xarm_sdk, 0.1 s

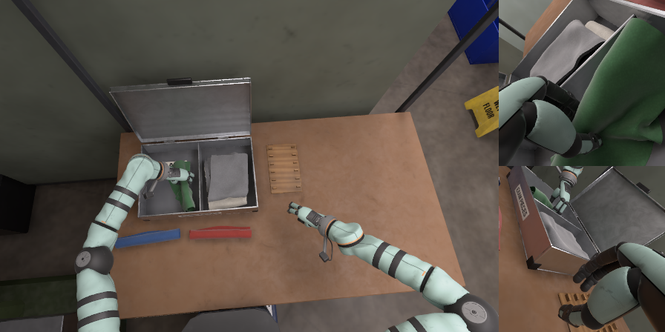R 456 -240 962, 24 24 -94, 67 66 34, 28, tips 13 19 104, 18 60 105, 3 59 105. L 621 133 890, 0 0 -100, -11 99 0, 15, tips 13 -25 105, 17 -51 105, 3 -52 106. Base. Camera 298 -72 1891, 34 -3 -94, -9 -100 0
right.set_servo_cartesian([455.8, -240.3, 961.9, 160.1, 0.0, 134.6])
right.set_gripper_position(300)
right.move_thumb(12.6, 18.7, 104.4)
right.move_index(17.8, 60.2, 104.9)
right.move_middle(3.3, 59.3, 105.3)
left.set_servo_cartesian([620.9, 132.9, 890.3, 180.0, 0.0, -173.7])
left.set_gripper_position(154)
left.move_thumb(12.9, -24.6, 104.9)
left.move_index(17.2, -51.1, 105.1)
left.move_middle(3.0, -52.4, 105.9)
base.move(0.0, 0.0, 0.0)

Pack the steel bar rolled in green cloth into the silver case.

right.set_servo_cartesian([455.5, -240.3, 962.0, 160.1, 0.0, 134.6])
right.set_gripper_position(298)
right.move_thumb(12.3, 18.1, 104.2)
right.move_index(17.9, 60.5, 105.0)
right.move_middle(3.3, 59.2, 105.3)
left.set_servo_cartesian([620.8, 133.0, 891.5, 180.0, 0.1, -173.7])
left.set_gripper_position(0)
left.move_thumb(13.0, -28.6, 103.9)
left.move_index(17.1, -48.7, 104.9)
left.move_middle(3.9, -50.5, 105.0)
base.move(0.0, 0.2, 0.0)
